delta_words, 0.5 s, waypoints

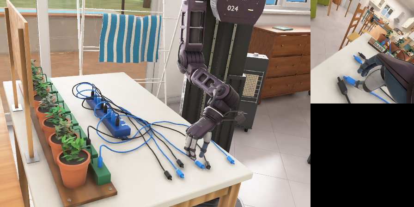R 175 500 775, 0 99 -14, -86 -6 -50, 18, tips 12 24 105, 20 55 105, 5 55 106, -8 34 56, -18 33 50. Base. Camera 536, 4 40 92, 100 -9 0

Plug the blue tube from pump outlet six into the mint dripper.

R right 10 down 26 near 5 ccw 4 close 1t500500500i500500500m500500500r500500500l500500500 B500500500
